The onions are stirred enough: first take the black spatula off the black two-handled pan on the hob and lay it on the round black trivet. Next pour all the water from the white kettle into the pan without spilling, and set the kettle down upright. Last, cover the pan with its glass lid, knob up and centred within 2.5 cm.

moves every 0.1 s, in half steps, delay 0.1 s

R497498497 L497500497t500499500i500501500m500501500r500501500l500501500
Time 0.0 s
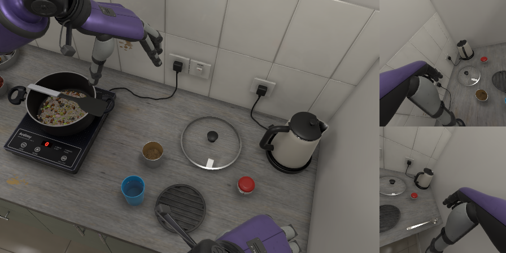C558 R543715295500600500589500545168t526482716i537682718m507683719r478684713l451681680e547620162 L467702424499600500411500455168t526519716i537318718m507317719r478316713l451319680e337701409

R490488502496504495500 L482508504501496502500t500491501i500509501m500509500r500509500l500507504
R479472507490510489500 L462520512499488504500t500487501i500514501m500512500r500512500l500508504
R467460514484514485500 L435534521499478509500t500485501i500513500m500512500r500512500
R461458516481514483500 L415544531500472511500t500487500i500512500m500512500r500512500l501507504e448462485
R471466513484512485500 L417546530500474511500t500487500i500512500m500512500r500512500l500509504e435444479
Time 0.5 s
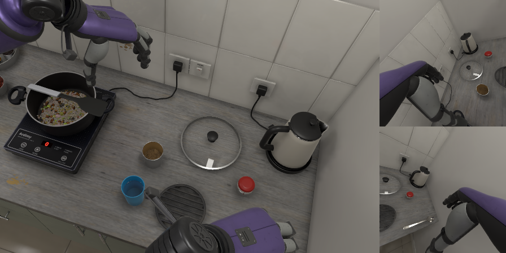C558 R540709296507599492592497538168t526481716i537682718m507683719r478684713l451681680e540615170 L458708427494600500417495445144t527502718i537334719m507330719r478330713l452332686e330697407

R481478507489508487500 L427536522501478508500t500487500i500513500m500512500r500512500l500511504e452450479
R488486502493504492500 L437530519500478506500t500487500i500512500m500512500r500512500e469472486
R492490501496502495500 L435532519501478504500t500488500i500512500m500512500r500512500l500511501e478482487
L426536525501476502500t500490500i500512500m500512500r500512500l499508499e470482481
L419538523502476499500t500490500i500512500m500512500r500512500l499507499e467472474
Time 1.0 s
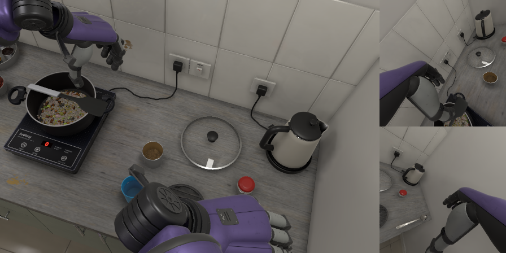C558 R537704297514597482594492532168t526481716i537682718m507683719r478684713l451681680e528609183 L440719434486599497432488428104t527482718i537354719m507351719r478350713l453350692e307673395

L420534520504478499500t500490500i500512500m500512500r500512500l499510499
R497498497 L421532518503480497500t500491500i500512500m500512500r500512500l500512500
L416534520504480494500t500491500i500512500m500512500r500512500l500512500
L406534521505478492500t500491500i500505500m500512500r500512500l500506500
L401532519505476492500t500491500i500505500m500505500r500505500l500505500
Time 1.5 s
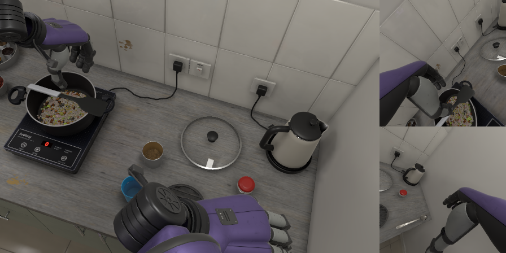C558 R537704297514597483594492533168t526481716i537682718m507683719r478684713l451681680e528609183 L418730440492600496448492415069t527468718i537374719m507370719r478370713l452367691e287657377

L402530516505476492500t500498500m500504500r500504500l500505500
L407534514506478494500t500497500m500502500l500504500
L417542513505482496500t500499500m500501500
L445546507504488501500t500492498i500504499m500502499
L473540501503494501500t500498500i500501500m500501500e519508529
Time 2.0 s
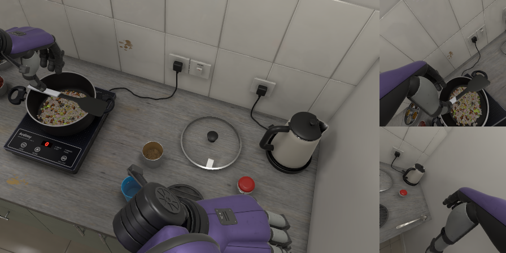C558 R537704297514597483594492533168t526481716i537682718m507683719r478684713l451681680e528609183 L395740444501600499465500406058t527461718i536377719m507376719r478376713l452372691e271649354

L492522501t500494499i500503499m500502499e526514544
L496504501499498504500t500503501i500498501m500499501
Lt500502501
Lm500499501
hold
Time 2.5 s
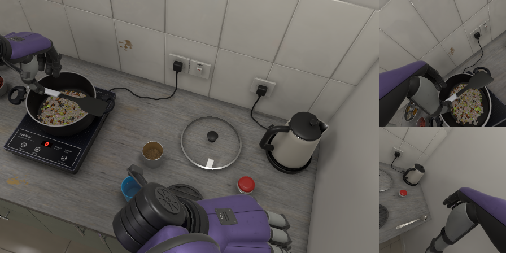C558 R537704297514597483594492533168t526481716i537682718m507683719r478684713l451681680e528609183 L393745445500600500467500406056t527459718i536377720m507376720r478376713l452372691e270650353

hold
L496498499
R495496498
hold
hold
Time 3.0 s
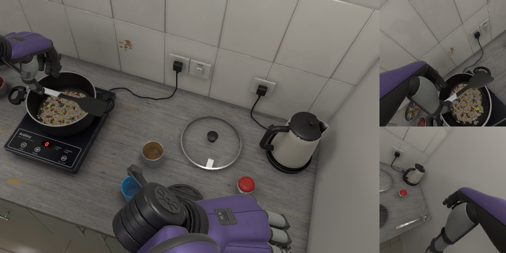C558 R536704297514597483594492533168t526481716i537682718m507683719r478684713l451681680e528609183 L393745445500600500467500406056t526459718i537377720m507376720r478376713l452372691e270650354

hold
L496502499
L495518498
L493538498
L493554498502498499500
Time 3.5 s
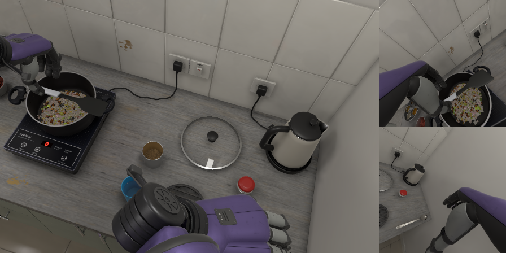C558 R536704297514597483594492533168t526481716i537682718m507683719r478684713l451681680e528609183 L393748445500600499467499406056t527459718i537377720m507377720r478376713l452372691e271650354

L492556501
L493550498500498500500
L493540498500498500500
L495522498
L497506497
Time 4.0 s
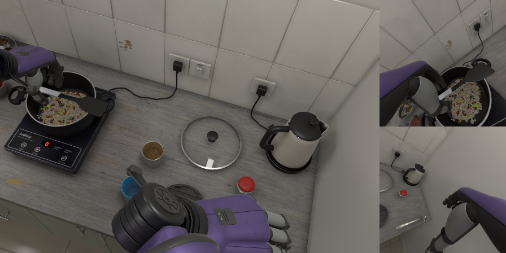C558 R536704297514597483594492533168t526481716i537682718m507683719r478684713l451681680e528609183 L391761445500600500469500405056t527459718i536377720m507377720r478376713l452372691e272651356

hold
hold
hold
hold
Lt500494500i500507500m500506500r500505500l500505500
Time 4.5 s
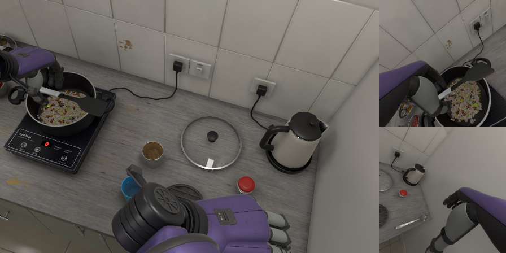C558 R536704297514597483594492533168t526481716i537682718m507683719r478684713l451681680e528609183 L391761445500600500469500405056t527459718i537377720m507377720r478376713l452372691e272651357

L496498499
Lt500494500i500507500m500506500r500505500l500505500
Lt500495500i500507500m500506500r500505500l500505500
Lt500495500i500507500m500506500r500505500l500505500
Lt499495500i500507500m500506500r500505500l500505500
